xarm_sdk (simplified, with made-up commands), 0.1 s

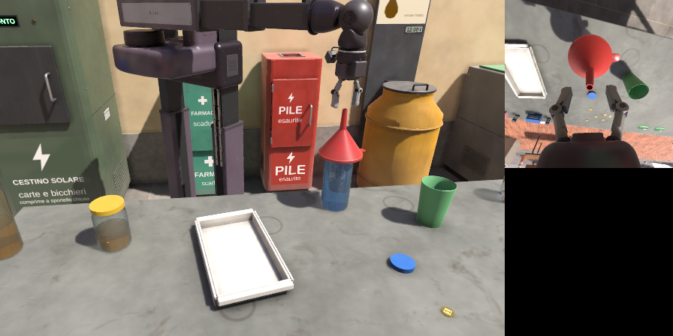R 44 793 296, 0 0 -100, -86 50 0, 47. Camera 834 1132 520, -70 -56 -44, -63 78 0
arm.set_servo_cartesian([44.2, 793.2, 296.1, -179.8, -0.2, -120.3])
arm.set_gripper_position(576)

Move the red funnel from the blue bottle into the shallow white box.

arm.set_servo_cartesian([43.8, 793.4, 268.3, -179.7, -0.2, -120.3])
